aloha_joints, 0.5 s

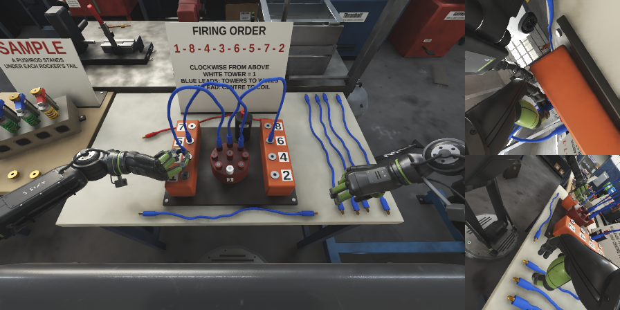R joints 59 92 -86 118 -63 54 99, 278 -321 911, 1 -1 -100, 0 100 -1, 40, tips 15 19 124, 24 74 125, 6 74 125, -10 40 66, -21 39 59. L joints 12 63 -38 109 -30 49 -7, 389 139 973, 69 -72 -12, 72 69 0, 8, tips 15 -36 124, 23 -59 126, 7 -58 125, -10 -43 56, -22 -42 51. Torso joints 475. Base. Head 0 57. Camera 90 0 1430, 54 0 -84, 0 -100 0
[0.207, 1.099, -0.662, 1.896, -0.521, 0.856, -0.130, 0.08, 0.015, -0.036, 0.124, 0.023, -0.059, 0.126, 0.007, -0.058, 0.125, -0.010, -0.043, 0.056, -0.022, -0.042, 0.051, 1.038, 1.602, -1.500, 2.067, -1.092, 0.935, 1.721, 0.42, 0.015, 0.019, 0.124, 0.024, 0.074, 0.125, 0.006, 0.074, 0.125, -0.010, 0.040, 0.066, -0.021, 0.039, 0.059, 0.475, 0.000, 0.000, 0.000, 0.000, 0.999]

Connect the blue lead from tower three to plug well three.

[0.213, 1.057, -0.673, 1.807, -0.531, 0.908, -0.164, 0.00, 0.021, -0.079, 0.097, 0.019, -0.034, 0.113, 0.005, -0.036, 0.112, -0.011, -0.042, 0.057, -0.021, -0.041, 0.051, 1.039, 1.595, -1.498, 2.063, -1.095, 0.938, 1.727, 0.42, 0.015, 0.019, 0.124, 0.024, 0.075, 0.125, 0.006, 0.074, 0.125, -0.010, 0.040, 0.066, -0.021, 0.039, 0.059, 0.474, 0.000, 0.000, 0.000, 0.000, 0.999]
